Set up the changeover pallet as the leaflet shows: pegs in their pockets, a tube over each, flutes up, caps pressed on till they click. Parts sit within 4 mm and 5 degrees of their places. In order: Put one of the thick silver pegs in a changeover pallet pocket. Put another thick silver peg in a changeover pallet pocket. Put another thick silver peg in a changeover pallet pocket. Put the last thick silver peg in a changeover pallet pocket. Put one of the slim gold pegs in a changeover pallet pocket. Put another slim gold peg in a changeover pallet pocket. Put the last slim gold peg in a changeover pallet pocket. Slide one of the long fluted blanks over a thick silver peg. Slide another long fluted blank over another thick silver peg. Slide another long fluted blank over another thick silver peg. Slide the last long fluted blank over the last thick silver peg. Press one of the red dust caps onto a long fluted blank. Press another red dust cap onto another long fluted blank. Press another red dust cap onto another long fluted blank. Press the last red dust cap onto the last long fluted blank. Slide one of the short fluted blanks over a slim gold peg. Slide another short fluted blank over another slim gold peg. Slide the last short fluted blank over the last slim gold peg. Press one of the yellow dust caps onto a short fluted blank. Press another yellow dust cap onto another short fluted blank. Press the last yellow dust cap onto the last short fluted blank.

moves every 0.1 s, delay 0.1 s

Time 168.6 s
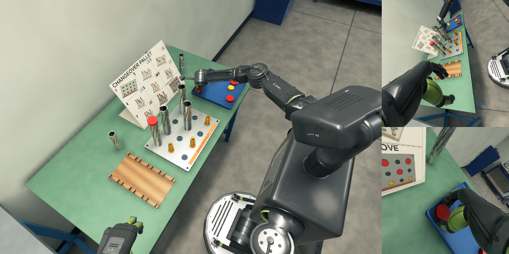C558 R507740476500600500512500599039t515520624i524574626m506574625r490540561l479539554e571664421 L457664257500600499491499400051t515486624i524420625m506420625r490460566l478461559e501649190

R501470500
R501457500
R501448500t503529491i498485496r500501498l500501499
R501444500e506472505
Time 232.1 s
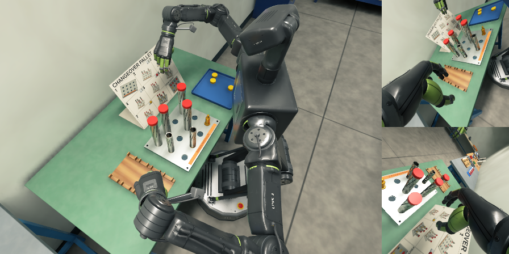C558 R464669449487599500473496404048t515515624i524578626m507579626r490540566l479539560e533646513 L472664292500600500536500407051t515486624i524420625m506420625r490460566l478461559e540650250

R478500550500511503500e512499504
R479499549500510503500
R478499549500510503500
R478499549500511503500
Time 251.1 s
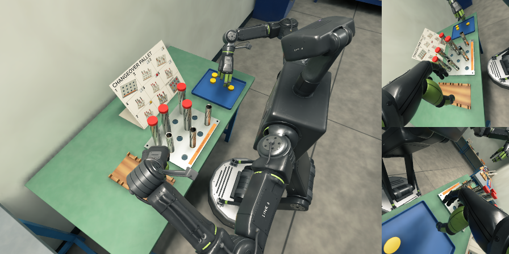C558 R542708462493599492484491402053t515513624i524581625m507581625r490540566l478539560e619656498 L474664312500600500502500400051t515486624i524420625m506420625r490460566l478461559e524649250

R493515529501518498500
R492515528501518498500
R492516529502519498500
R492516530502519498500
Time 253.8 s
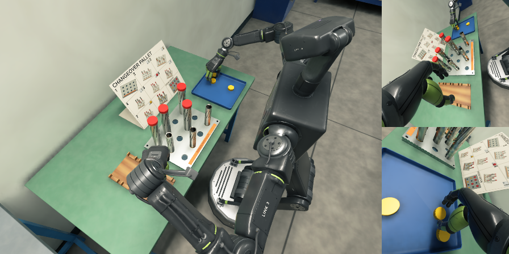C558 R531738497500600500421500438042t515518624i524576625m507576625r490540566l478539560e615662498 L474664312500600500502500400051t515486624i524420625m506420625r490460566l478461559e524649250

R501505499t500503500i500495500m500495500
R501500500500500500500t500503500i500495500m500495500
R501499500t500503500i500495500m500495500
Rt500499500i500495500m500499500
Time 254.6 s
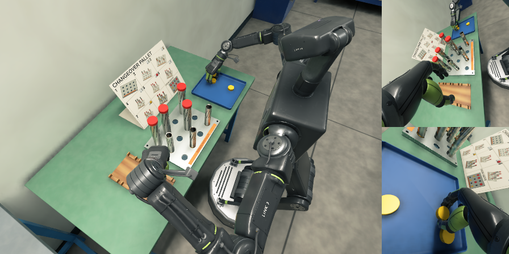C558 R530741497500600500421500438031t515522624i524569625m506568625r490541565l479540559e614663498 L474664312500600500502500400051t515486624i524420625m506420625r490460566l478461559e524649250

Rt502528491i498485496m500486495r500500497
Rm500485495r500500497l500500498
Rr500500497l500500498
Rr500500497l500500498
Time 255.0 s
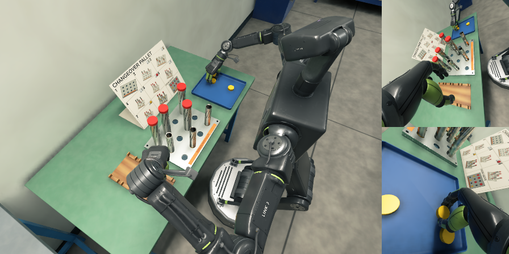C558 R530741497500600500421500438030t516524624i523569625m506568625r490540561l479540556e614663498 L474664312500600500502500400051t515486624i524420625m506420625r490460566l478461559e524649250

R501491500
R501477500r500501497l500501498
R500463500
R500452499
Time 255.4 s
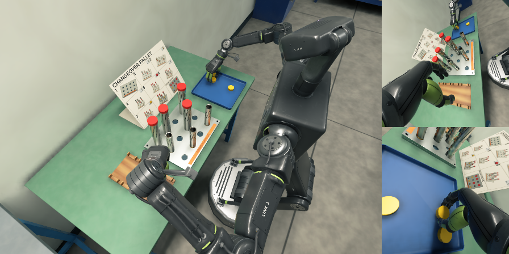C558 R530735497500600500421500438030t516524624i523569625m506568625r490541558l479540554e616660498 L474664312500600500502500400051t515486624i524420625m506420625r490460566l478461559e524649250

R500445499t501528491r499501498l500501498
R501443500
R499444498
R496446495499499500500r500502499e498488502
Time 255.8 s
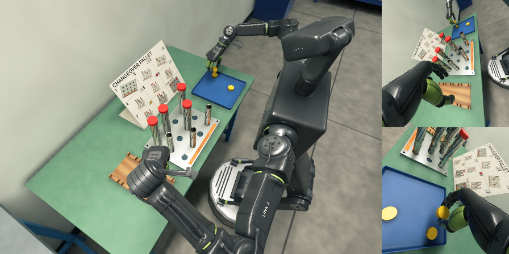C558 R530711497500600501421500439029t515524624i523568625m506568625r490541556l478541551e620655498 L474664312500600500502500400051t515486624i524420625m506420625r490460566l478461559e524649250

R491449488
R484453480500498500500
R477461472500497500500
R472470466500496500500
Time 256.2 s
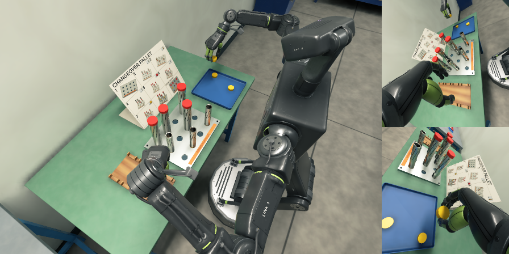C558 R525690490500600500423500437029t515524624i523568625m506568625r490543556l478541551e613651499 L474664312500600499502499400051t515486624i524420625m506420625r490460566l478461559e524649250

R469480461500495500500
R467487459500495500500
R466491458499495500500e459496498
R467492458500495500500e460493494
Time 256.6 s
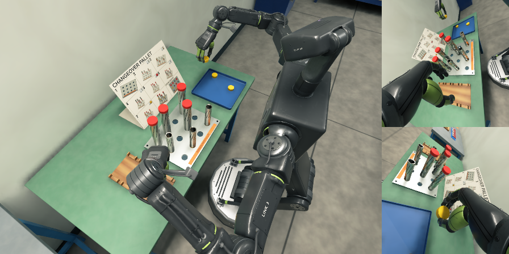C558 R511682473500600500427500431029t515524624i523568625m506568625r490543556l478541551e596650499 L473664312500600499502499400051t515486624i524420625m506420625r490460566l478461559e524649250

R468492457500496501500
R470493456500496501500
R472492455500495500500
R474492454500495500500
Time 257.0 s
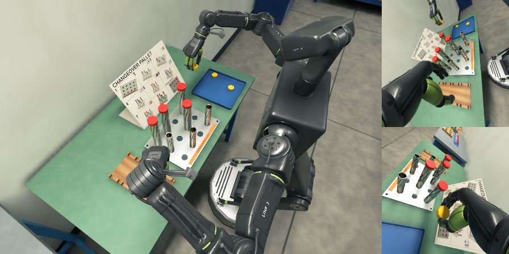C558 R497679454501600500432501426030t515524624i523568625m506568625r490543556l478541551e578648494 L474664312500600499502499400051t515486624i524420625m506420625r490460566l478461559e524649250

R476492453500495501500e462491482
R478492453499495501500
R480492451499495501500
R482492450500495501500
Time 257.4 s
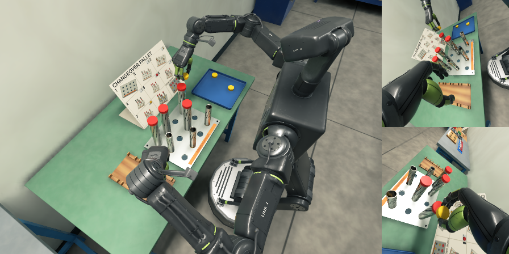C558 R485676433501600500438500421030t515524624i523568625m506568625r490543556l478541551e561645485 L473664312500600500502500400051t515486624i524420625m506420625r490460566l478461559e524650250

R484492450500495501500e467490473
R487492449500496501500
R489492448500496501500
R490493448499495500500
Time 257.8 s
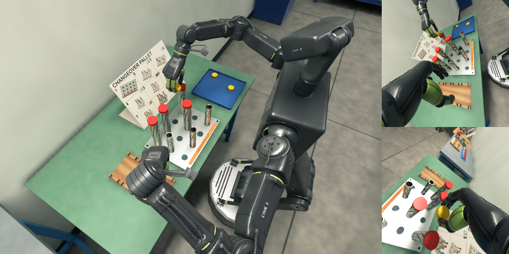C558 R478673410500600501444501417030t515524624i523568625m506568625r490543556l478541551e547641473 L473664312500600500502500400051t515486624i524420625m506420625r490460566l478461559e524649250

R490494448499495500500
R491496448500495501500e475493462
R491504450500496501500t500528491e478495462
R492516453500496501500
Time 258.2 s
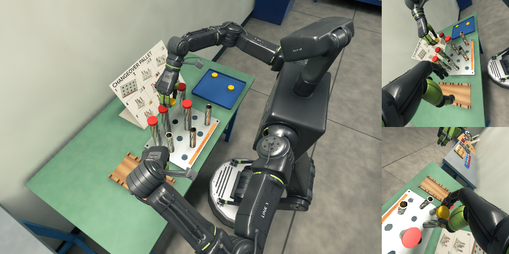C558 R473672387500600500451501413030t515524624i523568625m506568625r490543556l478541551e537639456 L473664312500600500502500400051t515486624i524420625m506420625r490460566l478461559e524649250

R494530462500496501500
R497542474
R499543486499499501500
R501537495t503527491
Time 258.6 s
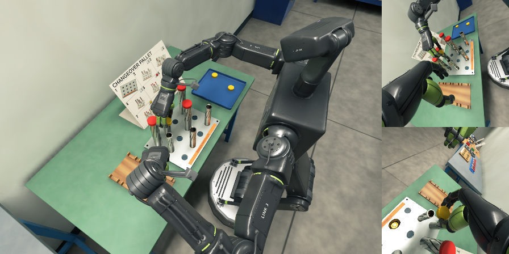C558 R470687372500600501454501411029t513524624i523568625m506569625r490543556l478541551e532648448 L473664312500600500502500400051t515486624i524420625m506420625r490460566l478461559e524649250

R502523499
R502510500500500500500
hold
hold
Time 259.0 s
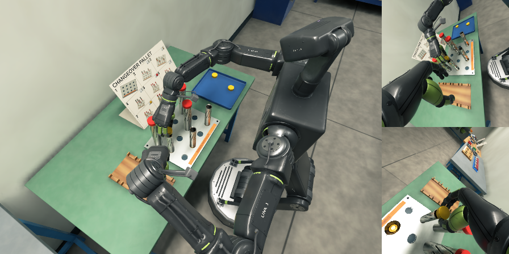C558 R470695371500600500455500411029t513524624i523568625m506569625r490543556l478541551e532652447 L474664312500600500502500400051t515486624i524420625m506420625r490460566l478461559e524649250

Rt504528491m500485494
R502498501
R502499501
R502501501e498498497
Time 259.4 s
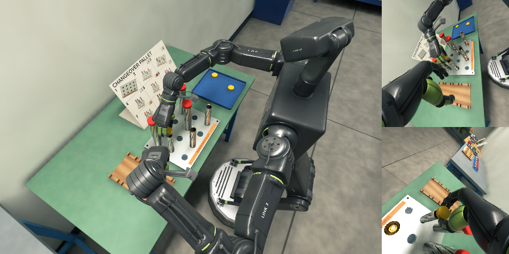C558 R470695371500600500455500411030t514524624i524568625m507568625r490543556l478541551e532652448 L473664312500600500502500400051t515486624i524420625m506420625r490460566l478461559e524649250

R502503500
R502503500
R503505500
R502505500
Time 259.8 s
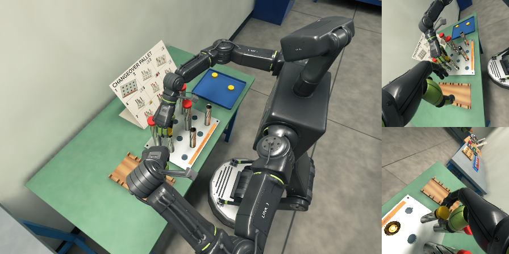C558 R470697371500600500455500411030t514524624i524568625m507568625r490543556l478541551e532652448 L473664312500600500502500400051t515486624i524420625m506420625r490460566l478461559e524649250

R502505500
R502504499
R502504499
R502504500
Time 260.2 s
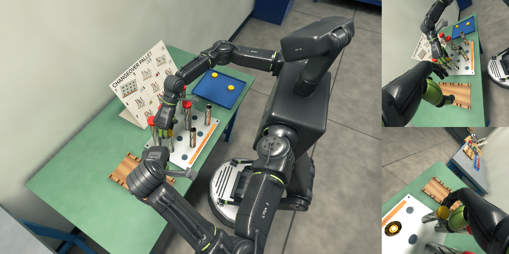C558 R470700370500600500455500411030t514524624i524568625m507568625r490543556l478541551e532654447 L473664312500600500502500400051t515486624i524420625m506420625r490460566l478461559e524649250

R502504501
R501504501
R501505501
R502505500t504528491
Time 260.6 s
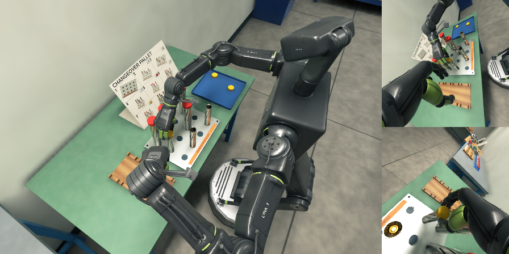C558 R470702371500600500455500411030t514524624i524568625m507568625r490543556l478541551e532655447 L474664312500600500502500400051t515486624i524420625m506420625r490460566l478461559e524649250

R502504500
hold
hold
hold
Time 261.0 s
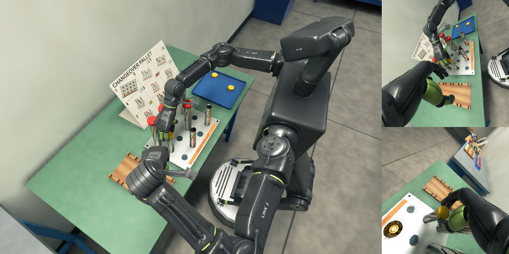C558 R471704370500600500455500411030t515524624i524568625m507568625r490543556l478541551e532656447 L473664312500600500502500400051t515486624i524420625m506420625r490460566l478461559e524649250

hold
hold
R502499502
hold
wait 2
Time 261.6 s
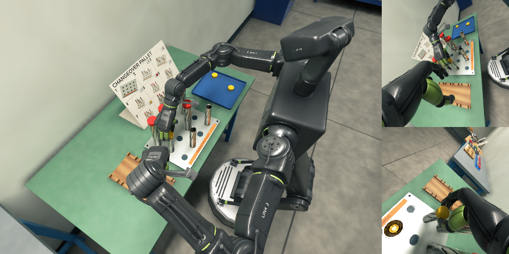C558 R471704371500600500455500411030t515524624i524568625m507568625r490543556l478541551e532656448 L473664312500600500502500400051t515486624i524420625m506420625r490460566l478461559e524649250

R502502501
R502505501
R502507501
R502510501
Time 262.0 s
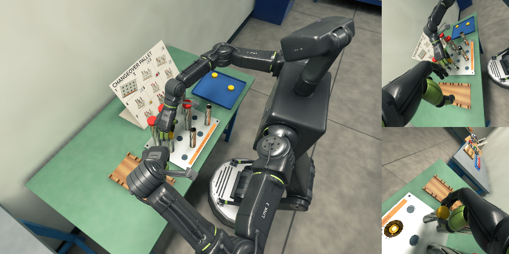C558 R471704371500600500455499411029t515524624i524568625m507568625r490543556l478541551e532656448 L474664312500600500502500400051t515486624i524420625m506420625r490460566l478461559e524649250

hold
hold
hold
R503510501
R503511501
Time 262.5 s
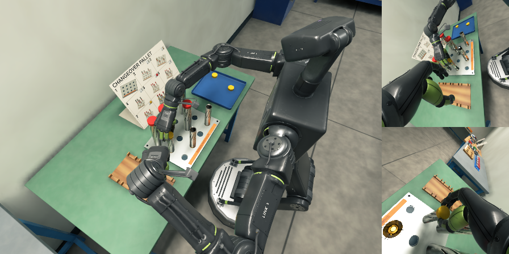C558 R470705370499600499455499411029t515523624i524568625m507568624r490543556l478541551e532657448 L474664312500600500502500400051t515486624i524420625m506420625r490460566l478461559e524649250

hold
hold
R503502502t501522494i499490497m499490497
R503496502t500508498i500496499m500497499
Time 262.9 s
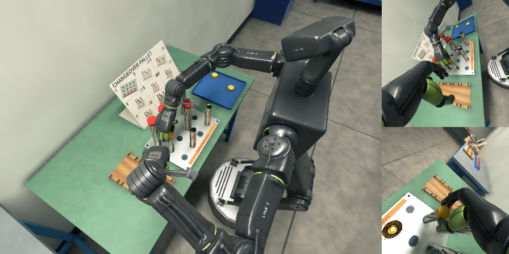C558 R470705370499600499455499411029t515523624i524568625m507567624r490543556l478541551e532657448 L474664312500600500502500400051t515486624i524420625m506420625r490460566l478461559e524649250

R503495501t500499500i500501500m500501500
Rt500497500i500503500m501503500
Rt500496500i499505500m500505500
Rt500492500i499510500m500510500r500498504l500499501
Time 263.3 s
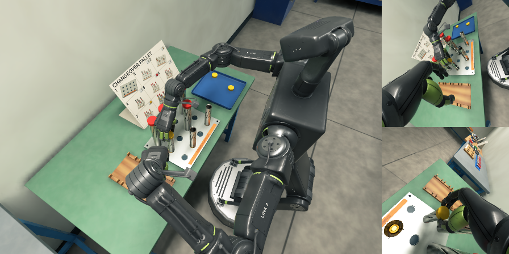C558 R471704371500600500455500411035t515520624i524570625m507570625r490543556l478541551e532656448 L473664312500600500502500400051t515486624i524420625m506420625r490460566l478461559e524649250

Rt500494500i500508500l501498505
Rr500498507l500499504
R501496501t500497500i500504500m500504500r500500504l500499503e498496497
R501484501r500500502l500500502e499488499
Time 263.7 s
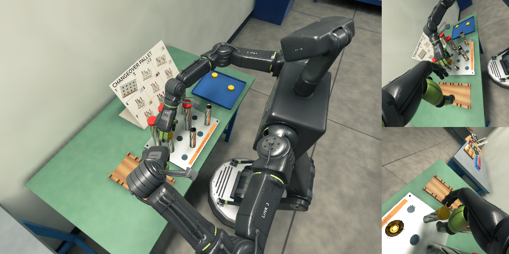C558 R471704371500600500455500411050t515514624i524579625m506579625r490541561l478540555e532656448 L473664312500600500502500400051t515486624i524420625m506420625r490460566l478461559e524649250

R501469501r500500502
R502457501r500500502l501500502
R502449503500501500500m500500501r500500502
R503447510500502500500r500500502l500500502
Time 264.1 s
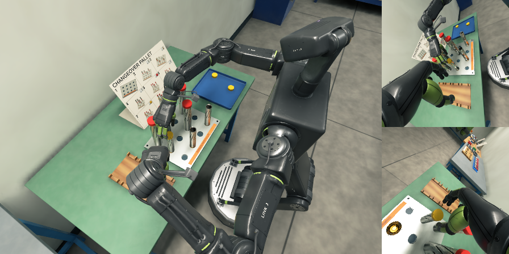C558 R471689371500600500455500411054t515512624i523581625m506581625r490541564l478540557e532646448 L473664312500600500502500400051t515486624i524420625m506420625r490460566l478461559e524649250

R504451519500503500500l500500502e506474509
R507461532500505500500e511477519
R510472542500507500500r500499501e517483529
R512487549500509499500
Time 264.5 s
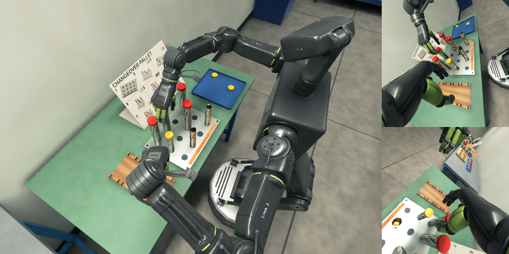C558 R473670381500600500449500414054t515512624i523581625m507581626r490541566l478539559e537637457 L473664312500600500502500400051t515486624i524420625m506420625r490460566l478461559e524650250

R512497552500509499500
R512504552500509500500
R513505552500509500500
R513505552500510499500e528504531
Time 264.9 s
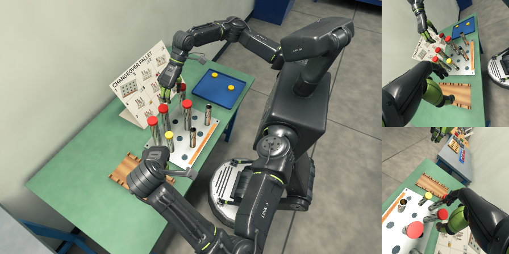C558 R478670404500600500437500422054t515512624i523581625m507581626r490540566l478539560e549639474 L473664312500600500502500400051t515486624i524420625m506420625r490460566l478461559e524649250

R514505551500509499500e529503528
R515505551500509500500e532504527
R517506552501509500500
R519505552501510500500
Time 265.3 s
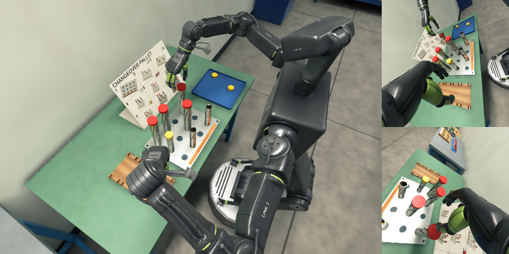C558 R483672426500600500427500432054t515512624i523581625m507581626r490540566l478539560e563641486 L474664312500600500502500400051t515486624i524420625m506420625r490460566l478461559e524649250

R520505550500510500500
R522505549500509500500
R523505548500509499500e538504516
R525505547500509499500e540503514
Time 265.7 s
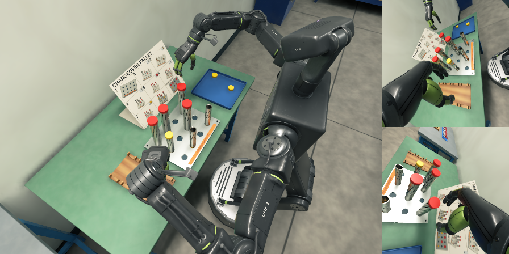C558 R492675448500600500418500443054t515512624i523581625m507581626r490540566l478539560e580644495 L474664312500600500502500400051t515486624i524420625m506420625r490460566l478461559e524649250

R527505547500509500500e538504511
R529506546500510500500e539506509
R530505545500510500500e541506507
R531505544501509500500e539504504
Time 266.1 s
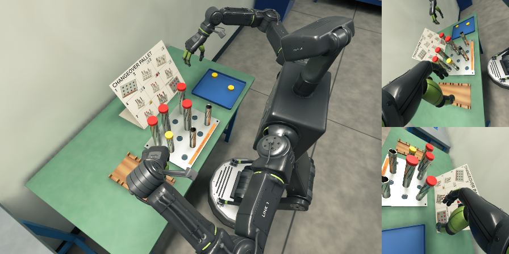C558 R503678469500600499410499456054t515512624i523581625m507581626r490540566l478539560e598646499 L474664312500600500502500400051t515486624i524420625m506420625r490460566l478461559e525649250

R532505544501509499500
R533505542500509499500
R533505542500510500500
R533508541500510500500
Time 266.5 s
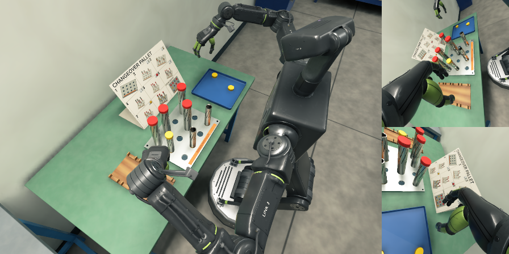C558 R517680488500600500405500469054t515512624i523581625m507581626r490540566l478539560e615648499 L474664312500600500502500400051t515486624i524420625m506420625r490460566l478461559e524649250

R532513540500509500500
R529523536500508500500
R524532531501506500500
R518541522501505500500
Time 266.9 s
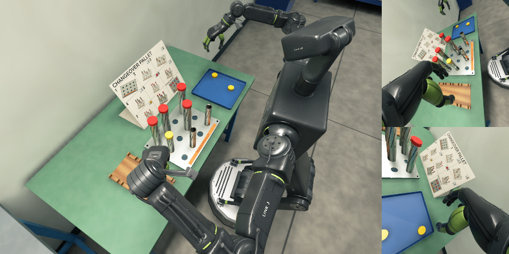C558 R530688505500600499402500482054t515512624i523581625m507581626r490540566l478539560e627650497 L474664312500600500502500400051t515486624i524420625m506420625r490460566l478461559e524649250

R512547514500503500500
R507551507
R504552502500501500500
R502552499
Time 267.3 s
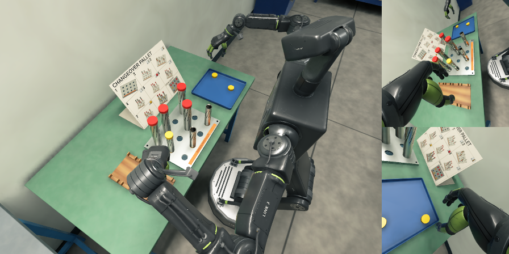C558 R535710510500600499401500485054t515512624i523581625m507581626r490540566l478539560e629652496 L474664312500600500502500400051t515486624i524420625m506420625r490460566l478461559e524649250

R501550499
R501540499
R501529500501500500500
R501514500
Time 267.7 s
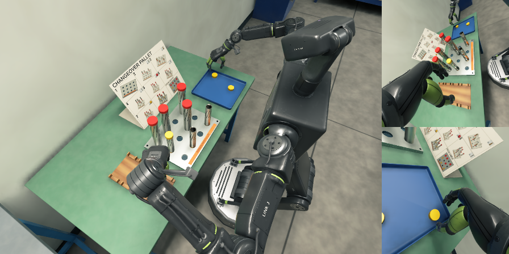C558 R535730510500600499401500486054t515512624i523581625m507581626r490540566l478539560e625656497 L474664312500600500502500400051t515486624i524420625m506420625r490460566l478461559e524649250

hold
R501498499
hold
hold
